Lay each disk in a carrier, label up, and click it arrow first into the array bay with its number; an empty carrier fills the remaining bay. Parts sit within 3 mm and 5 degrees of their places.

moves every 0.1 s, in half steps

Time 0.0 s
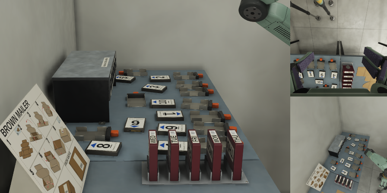C519 R639549522500600500505500400120e592531586

R500500500500500500462
R489506505500508498500
R474514510499522496500
R455524518500538492500
R442530523499550488500
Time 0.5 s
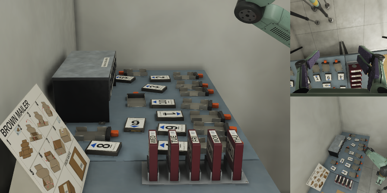C519 R630553525506600499479500402090e589535596

R428536526497560486500
R417544531495570487500
R407550535491578488500
R400552537489582488500
R396554537487586488500
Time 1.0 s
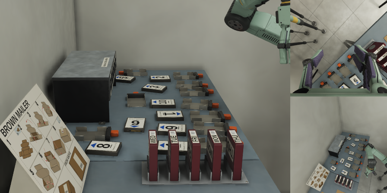C519 R607565534512598485424500435082e588545619

R396556537485586489500
R396556537482586494500
R396556537483586498500
R396556537482586500500
R394558538482586502500
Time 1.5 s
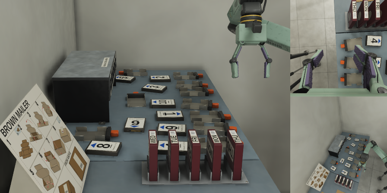C519 R579581544496593464401501512082e597556646

R392560538483586506500
R396558537484584510500
R394560538484586512500
R396560537487584513500e516500517
R398560539489582517500e502496500
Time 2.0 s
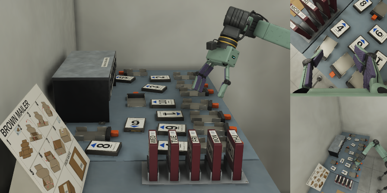C519 R547599556457586471445500583082e606559657

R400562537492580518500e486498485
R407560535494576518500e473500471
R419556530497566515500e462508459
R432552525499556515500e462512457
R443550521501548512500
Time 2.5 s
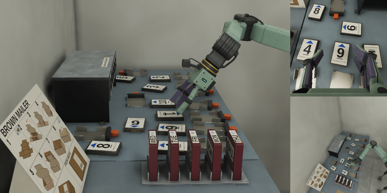C519 R527615564438578500501501600082e597562648

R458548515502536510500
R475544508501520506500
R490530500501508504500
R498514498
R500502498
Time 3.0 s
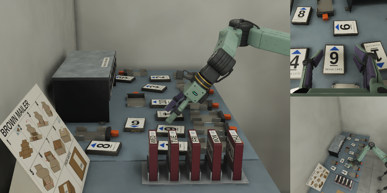C519 R523622565436576506510500599082e595565645

hold
hold
R499498496
R495492485502502500500
R490488472
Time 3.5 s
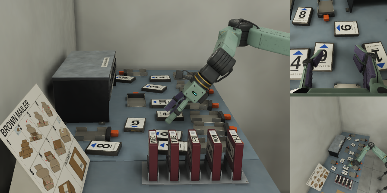C519 R522621563436576508511500599082e594565644

R487484458500504500500
R486486454500506500500
R487502462
R493518477500502500500
R496516493
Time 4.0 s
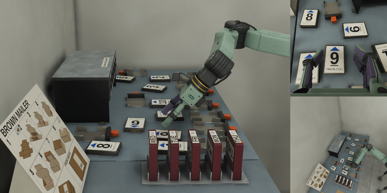C519 R519621554437577510514500599082e588565633

hold
R500500500
hold
R500500500500500500492
hold
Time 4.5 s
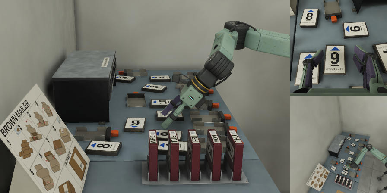C519 R519621554436577510515500599079e588566633

hold
hold
R500500498
R495504489
R491510479
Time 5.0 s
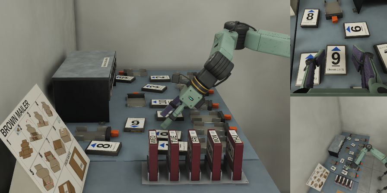C519 R519622553436577510514500599074e587566632

R494524483
R499536494
R500538500
R500530500
R500518500
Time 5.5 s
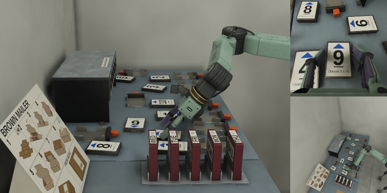C519 R518630551436577510515500599074e586570630

hold
hold
R502500500500500500486
hold
R500500500
hold
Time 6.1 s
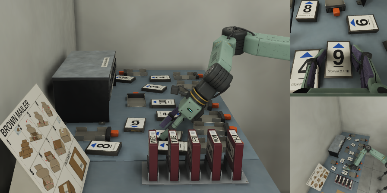C519 R518630551436577510515500599070e586571630

hold
hold
hold
hold
R500496500
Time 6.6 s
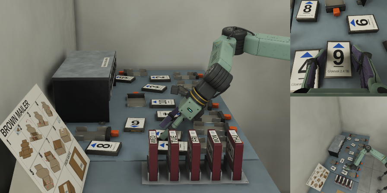C519 R518630551436577510515500599069e586571630

R500480500
R500460502
R506446517
R516444535500496500500
R529452565500492500500
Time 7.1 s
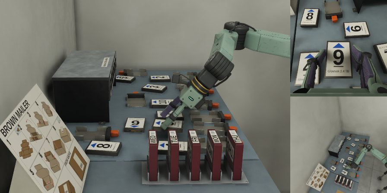C519 R520620555436577509513500599069e588565635

R541466591500490500500e562474597
R549484602500490500500e577484606
R553494603500490500500e586494602
R559506602500490498500e595502596
R563512592500490498500
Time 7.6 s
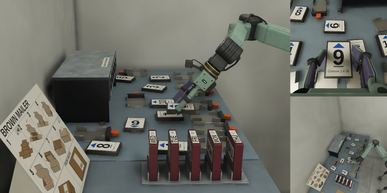C519 R533616581436576502504500600069e609562662

R562518574500492500500
R557522553
R547522528502498498500
R539520510
R523512501500500500500
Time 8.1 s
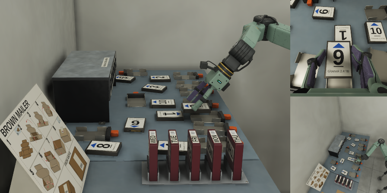C519 R547621593436577500499500600069e626565674

R506504501
hold
hold
R523506501501502506500
R544514505500504510500
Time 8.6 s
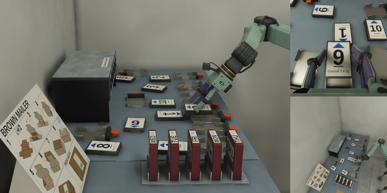C519 R550623593434576500500499600069e627566675

R540516504
R523516501
R510516500
R508516500500500498500e500502498
R504518499501500494500e493498497
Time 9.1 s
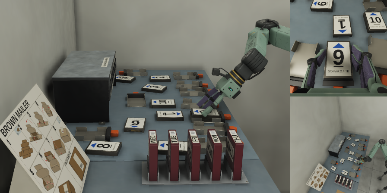C519 R556627594432574501501500600069e630570677

R500516500500500492500e493498497
R498510500501500494500
hold
hold
hold
R500500500500500500512
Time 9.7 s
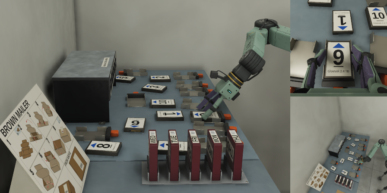C519 R556630594436577501501499600069e629569676

hold
hold
hold
hold
hold
R500490500
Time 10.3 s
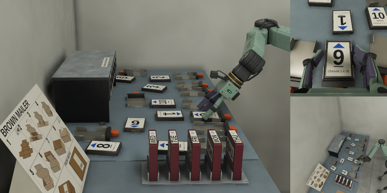C519 R556630594436577501501499600081e629569676

R500472500
R494456493
R486446483500496500500
R469446462500490500500
R449452437500484500500
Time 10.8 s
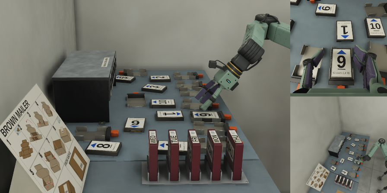C519 R552618590436576499498499600081e626563674

R437466420500482500500e428480452
R431476411500480500500e424484445
R429488409498478500500
R429500411498478500500
R438514422500480500500
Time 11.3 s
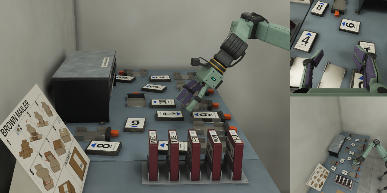C519 R534613567438577487479500598081e606561658

R449526437500484502500
R466534458498490502500
R483540479498494500500
R495532495
R500516500
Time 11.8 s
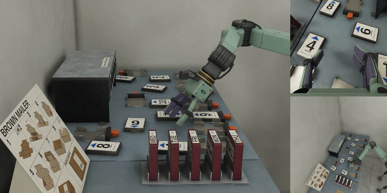C519 R526621557439577481471500596081e599567651

hold
hold
B501498496
B503494483
B505487466
